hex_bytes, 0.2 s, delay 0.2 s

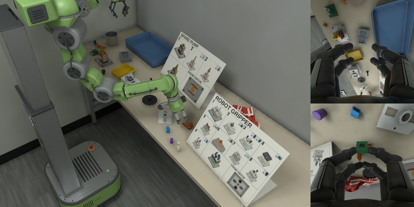R 129 1039 1027, 30 95 7, -21 0 98, 20, tips 18 -18 146, 18 18 146, -18 6 143, -18 -6 142. L -235 802 1739, 0 100 0, 93 0 36, 40, tips 18 28 146, 18 -28 146, -18 -28 146, -18 28 147. Base. Camera 1124, 0 68 74, 100 1 0

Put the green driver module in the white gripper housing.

8839667A684D813914F568008008008008008008008008008008008007FB8027FF800800800AFC800800800800800800800800800800800800800800800
